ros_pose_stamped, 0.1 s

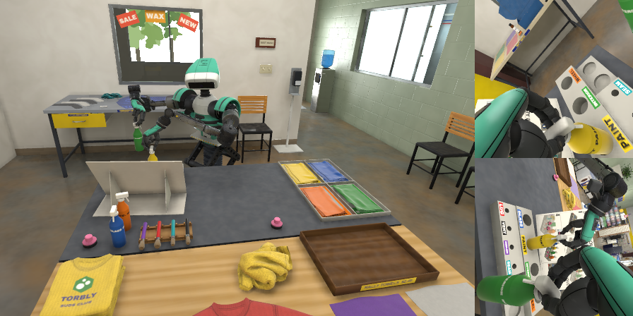R 496 -137 289, 45 1 -89, 2 100 2, 12, tips 16 33 123, 24 61 125, 7 61 124, -10 43 56, -22 42 51. L 571 109 216, 12 12 -99, -76 65 -1, 12, tips 15 -35 123, 23 -62 125, 6 -62 125, -10 -43 56, -22 -42 51. Base. Camera 1382 1331 806, -72 -56 -41, -63 78 4
right_pose: {position: {x: 0.4964, y: -0.1367, z: 0.2894}, orientation: {x: 0.010, y: 0.973, z: 0.007, w: 0.230}}
right_gripper: {position: 0.0124}
right_thumb: {thumb_x: 0.0163, thumb_y: 0.0334, thumb_z: 0.1234}
right_index: {index_x: 0.0235, index_y: 0.0605, index_z: 0.1248}
right_middle: {middle_x: 0.0071, middle_y: 0.0611, middle_z: 0.1245}
right_ring: {ring_x: -0.0102, ring_y: 0.0427, ring_z: 0.0557}
right_little: {little_x: -0.0218, little_y: 0.0416, little_z: 0.0510}
left_pose: {position: {x: 0.5711, y: 0.1089, z: 0.2161}, orientation: {x: -0.420, y: 0.903, z: 0.030, w: 0.081}}
left_gripper: {position: 0.0121}
left_thumb: {thumb_x: 0.0153, thumb_y: -0.0349, thumb_z: 0.1229}
left_index: {index_x: 0.0233, index_y: -0.0616, index_z: 0.1246}
left_middle: {middle_x: 0.0062, middle_y: -0.0623, middle_z: 0.1246}
left_ring: {ring_x: -0.0099, ring_y: -0.0431, ring_z: 0.0559}
left_little: {little_x: -0.0219, little_y: -0.0421, little_z: 0.0507}
base: {forward: 0.0000, left: 0.0000, turn_left: 0.000}

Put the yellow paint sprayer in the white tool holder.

right_pose: {position: {x: 0.4957, y: -0.1366, z: 0.2904}, orientation: {x: 0.010, y: 0.973, z: 0.007, w: 0.231}}
right_gripper: {position: 0.0000}
right_thumb: {thumb_x: 0.0185, thumb_y: 0.0565, thumb_z: 0.1144}
right_index: {index_x: 0.0205, index_y: 0.0457, index_z: 0.1189}
right_middle: {middle_x: 0.0057, middle_y: 0.0533, middle_z: 0.1213}
right_ring: {ring_x: -0.0105, ring_y: 0.0422, ring_z: 0.0561}
right_little: {little_x: -0.0214, little_y: 0.0416, little_z: 0.0511}
left_pose: {position: {x: 0.5701, y: 0.1091, z: 0.2158}, orientation: {x: -0.420, y: 0.903, z: 0.030, w: 0.081}}
left_gripper: {position: 0.0000}
left_thumb: {thumb_x: 0.0179, thumb_y: -0.0609, thumb_z: 0.1109}
left_index: {index_x: 0.0210, index_y: -0.0458, index_z: 0.1180}
left_middle: {middle_x: 0.0055, middle_y: -0.0501, middle_z: 0.1193}
left_ring: {ring_x: -0.0102, ring_y: -0.0426, ring_z: 0.0557}
left_little: {little_x: -0.0215, little_y: -0.0421, little_z: 0.0506}
